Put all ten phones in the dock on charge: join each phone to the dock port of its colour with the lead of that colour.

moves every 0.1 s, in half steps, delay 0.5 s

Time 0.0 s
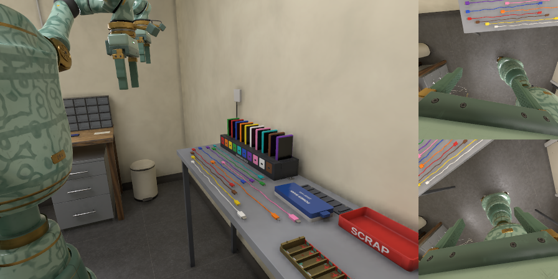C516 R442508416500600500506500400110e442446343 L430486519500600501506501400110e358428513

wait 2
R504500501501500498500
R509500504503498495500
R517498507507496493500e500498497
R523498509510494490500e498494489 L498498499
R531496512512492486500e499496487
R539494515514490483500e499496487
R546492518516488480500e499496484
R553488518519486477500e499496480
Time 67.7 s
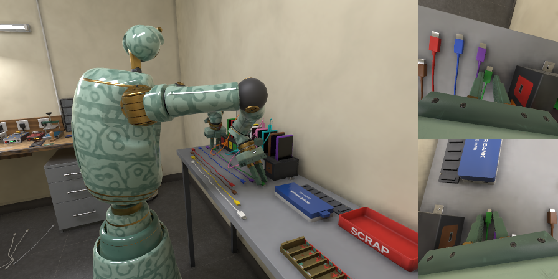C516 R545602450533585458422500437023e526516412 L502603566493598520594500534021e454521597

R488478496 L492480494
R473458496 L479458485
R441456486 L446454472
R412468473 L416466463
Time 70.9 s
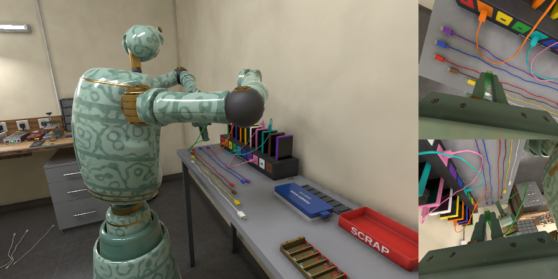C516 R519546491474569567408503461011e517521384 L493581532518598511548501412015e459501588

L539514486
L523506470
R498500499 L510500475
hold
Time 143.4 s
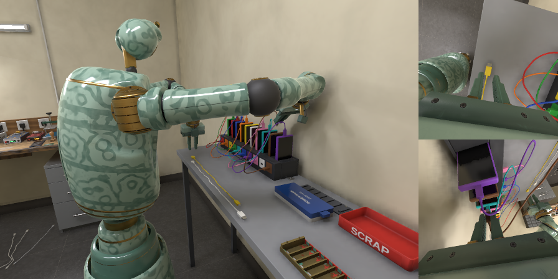C516 R566549481475567570406501466011e528516391 L474593533493598520594500534021e443515581

hold
L500498497
R500498497
hold
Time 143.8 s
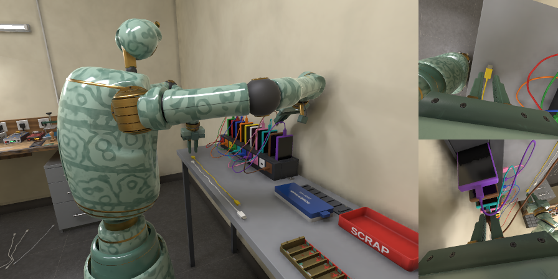C516 R566549481475567570406501466011e528516391 L474596533493598519594500534021e444517581

hold
hold
R500510503
R499522504498498499500
R499526504
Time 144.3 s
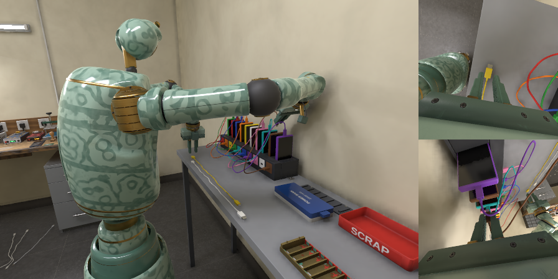C516 R566550481475567570406501466011e528516391 L474596533493598519594500534021e444517581

R500522503
R499516502
R497512500
R498506499
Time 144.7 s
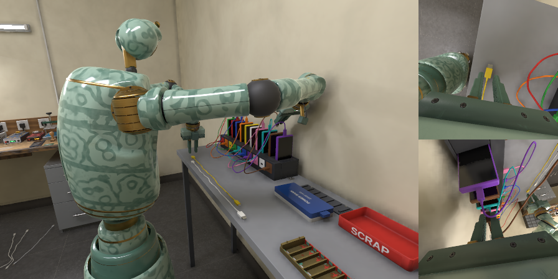C516 R566551481475567570406501466011e528516391 L474596533493598519594500534021e444517581

hold
hold
hold
hold
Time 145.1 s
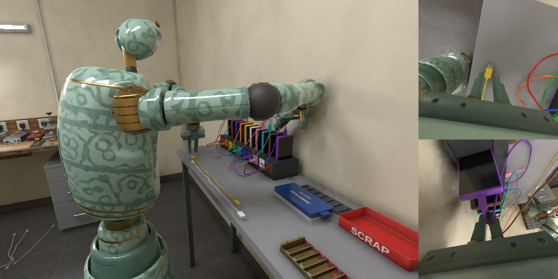C516 R566555482475567569406501465011e529519393 L474596533493598519594500534021e444517581

hold
hold
hold
hold
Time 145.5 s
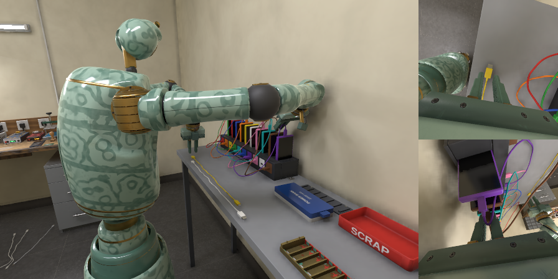C516 R566556482475568569406501465011e529519392 L474596533493598519594500534021e444517581

hold
hold
hold
R500502500
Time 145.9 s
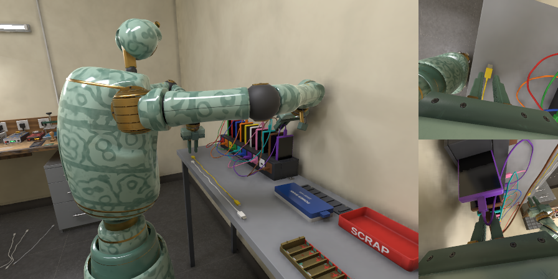C516 R566556482475568569406501465011e529519392 L474596533493598519594500534021e444517581

R500504500
R498508499
R498512499498500499500
R500520500496500499500
R500526500
R500530500494500498500
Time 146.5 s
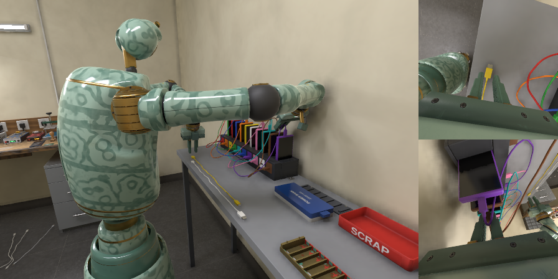C516 R566556482475567569406501465011e529519392 L474596533493598519594500534021e444517581

R500530500491500499500
hold
R500530500
hold
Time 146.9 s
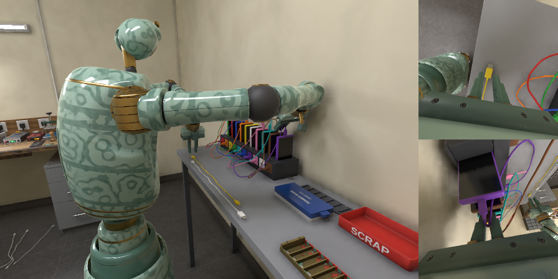C516 R566557482475568569406501465011e529520393 L473596533493598519594500534021e444517581

hold
R500516497497500500500
R500504497502500501500
R498502499502498501500
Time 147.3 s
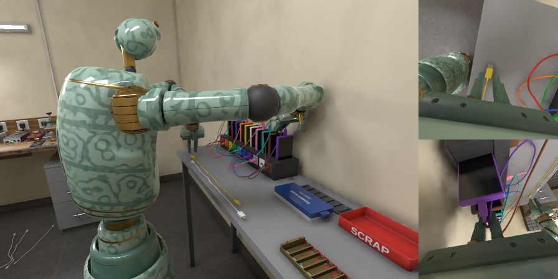C516 R566558482475568569406501465011e529520393 L473596533493598519594500534021e444517581

R498500499502498501510
hold
R500500500
R500500500
R500496497 L500500500
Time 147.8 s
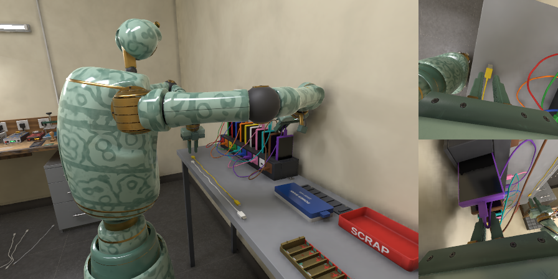C516 R566558482475567570406501465011e529521392 L474596533493598519594500534021e444517581

R505480479
R509460462498500499496
R499440448492500497500
R482430446485500494500
R463434440477500491500
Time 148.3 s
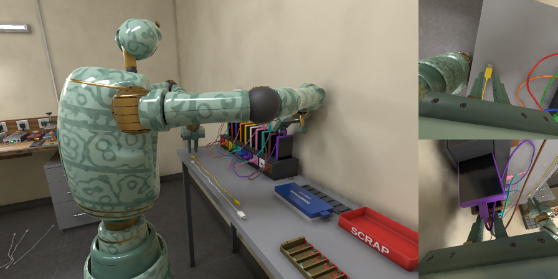C516 R566558482474567570406501465021e529521393 L474596533493598519594500534021e444517581

R452444432471500489500
R444470427465500488500e472436442
R441496427463500487500
R439512426462500488500
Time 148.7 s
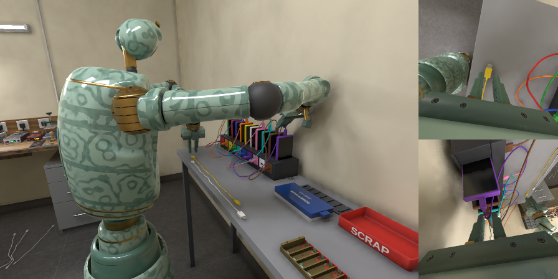C516 R567551475475568568406501465017e528516388 L474596533493598519594500534021e444517581

R439518426464500489500
R438522425463500487500
R438522425463500487500
R441522427462500488500
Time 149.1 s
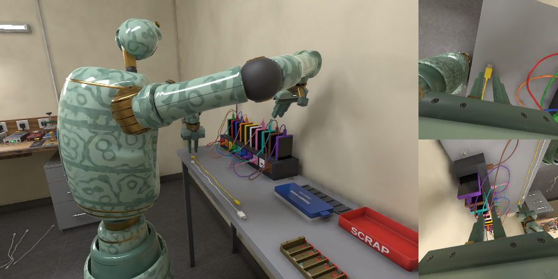C516 R558540462481582554406501465017e524504376 L474596533493598519594500534021e444517581

R443522431462500488500
R445528435462500488500
R450536443463498487500
R457544450463498487500
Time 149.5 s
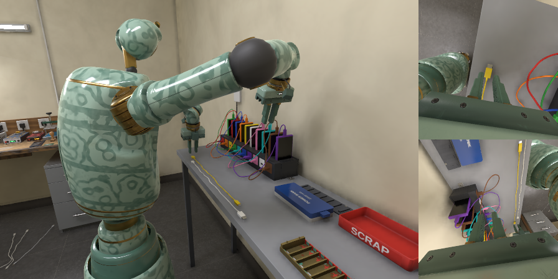C516 R545544447490595531406501466017e518497366 L474596533493598519594500534021e444517581

R461550458463500487500
R465556466462500488500e515484545
R469562474462500488500e524488560
R473568479463500487500e530498572
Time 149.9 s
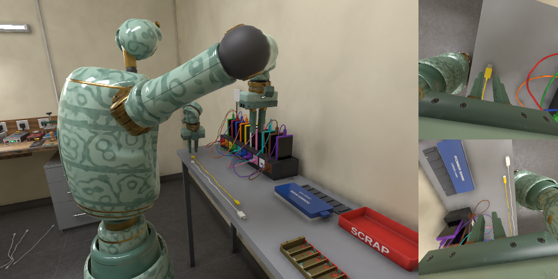C516 R533549432499600505406501466017e513493360 L474596533493598519594500534021e444517581

R475572483466500486500e533510586
R477574484466500486500
R477572484465500488500
R478570487468500487500
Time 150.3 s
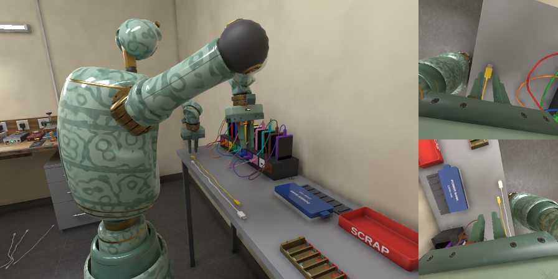C516 R525559424508597479406500465017e514490365 L474596533493598519594500534021e444517581

R481570489472500488500
R489568492483500493500
R495558497494500498500
R498536499
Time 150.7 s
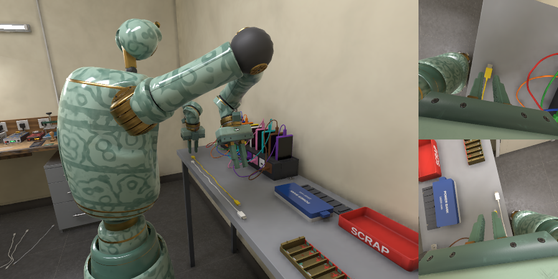C516 R520575420517587454406500466017e521491383 L474596533493598519594500534021e444517581

R497512500500500500500
hold
R500498500
R500500500 L500502500
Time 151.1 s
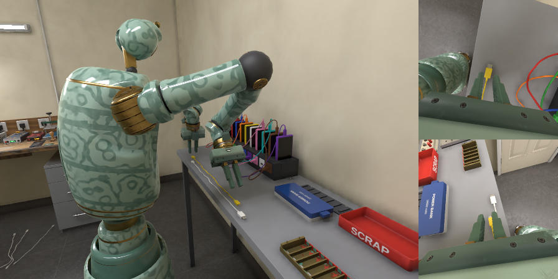C516 R516590417523575437406500466017e526502401 L474596533493598519594500534021e444517581

R502514504500498500500 L499516502
R503526507 L498530503
R501528506 L498530503
R500522503 L500524500
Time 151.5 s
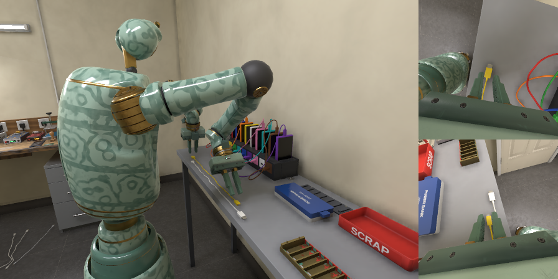C516 R516594417523574437406500466017e527505404 L474596533493598519594500534021e444517581

R500518500 L501516498
R498514499 L498514499
R500508500
hold
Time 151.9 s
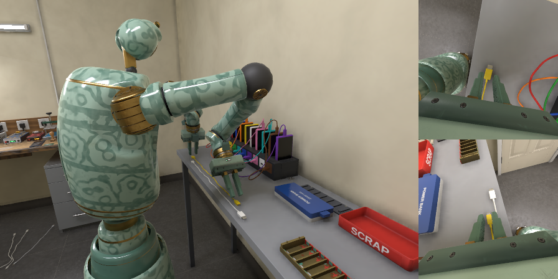C516 R517597418523574437406500465017e527507405 L474599533493598519594500534021e444519581

hold
R500500500500500500483 L500502500500500500479
hold
hold
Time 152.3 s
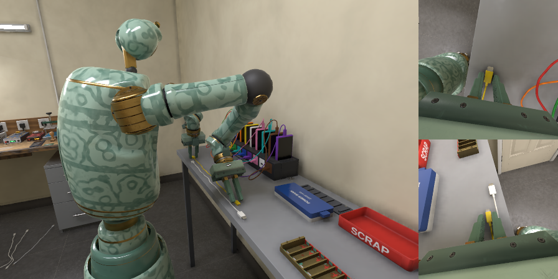C516 R517602418523574437406500465017e528511406 L474603533493598519594500534021e445522580

hold
R499486502 L500488497
R495462507 L500462493
R494434515504500501500 L505434489500504500500
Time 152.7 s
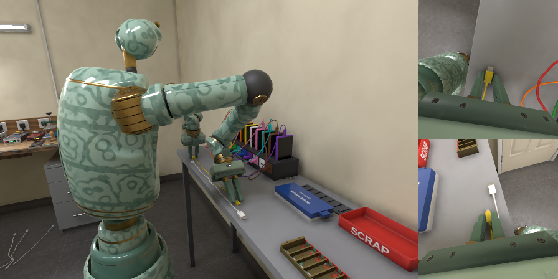C516 R517602419523574437406500465011e528511406 L474603533493598519594500534016e445522580

R494416523508500503500 L508418489500510500500
R497416532515500506500 L508428491502520501500
R498434545525500510500 L512454496502530501500
R498448552532500513500 L516474499500536500500
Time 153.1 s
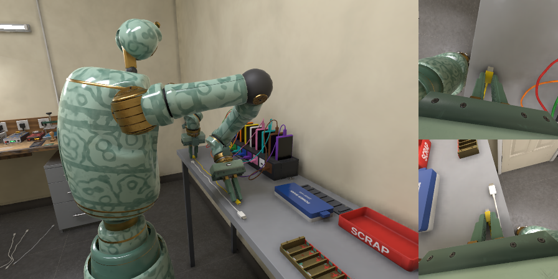C516 R517600419523574437406500465011e527510406 L474602533493598519594500534015e445521580

R498454555534500514500 L517482500500538500500
R499454558534500514500 L516482499500538500500
R499452558534500514500 L516482499500538500500
R499452558534500514500 L516480499500538500500
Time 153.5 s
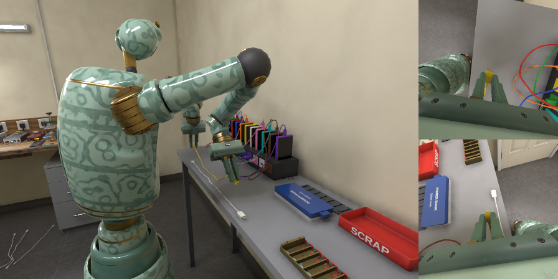C516 R516584425521580444406501465011e525498402 L476587531495598520597500524015e445513580

R500454556535500512500 L516482499501538498500
R502456560535500512500 L516482499501538498500
R507456563534500514500 L514482500502538501500
R510458566534500514500 L517480500502538501500
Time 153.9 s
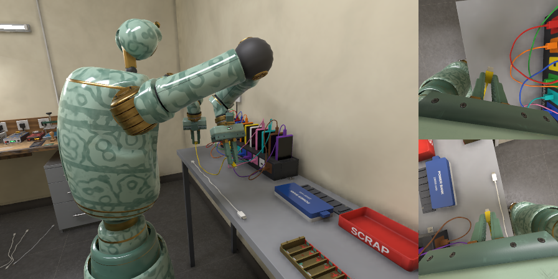C516 R516574437513593465406500465011e523494392 L479583531500598521600500497015e445508579

R514460568535500512500 L516482499500538500500
R516462572535500512500 L516480499500536500500
R519462574534500514500 L516480499500536500500
R521464575534500514500 L516482499500538500500
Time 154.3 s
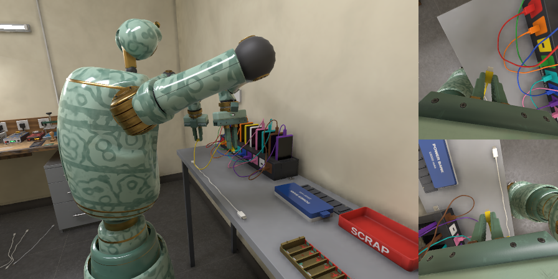C516 R516564449504599490407500464011e523494385 L483579531506598521595500469015e444505579

R522464574535502512500 L514482498500538500500
R522462574537502513500 L518482498501538498500
R520460573535500512500 L524482500501538498500
R522462576535500512500 L540484506500538500500
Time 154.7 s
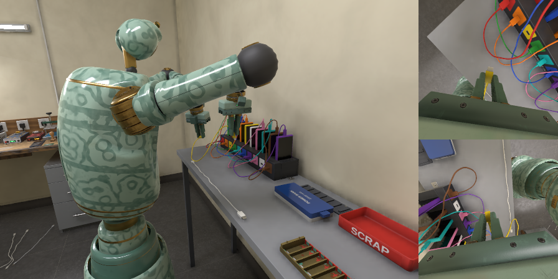C516 R520555464495599515407500465011e524498383 L486575530511598519583501445015e443501578

R526462582535500512500 L565486516500536500500
R533466589534500511500 L586492523500532500500
R540472596529500511500 L599496530498528499500
R545480600523500509500 L590514528500522497500
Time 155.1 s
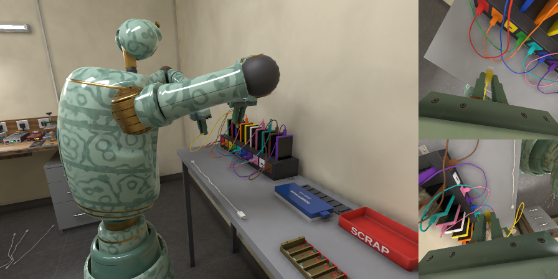C516 R525547479485591539406500465011e526504386 L490572530516598515565501424015e441499578

R550486600518502505500 L569540524501514498500
R551494599515502503500 L540564516501508498500
R550506596510502502500 L515572513
R544522584509500501500 L495568514
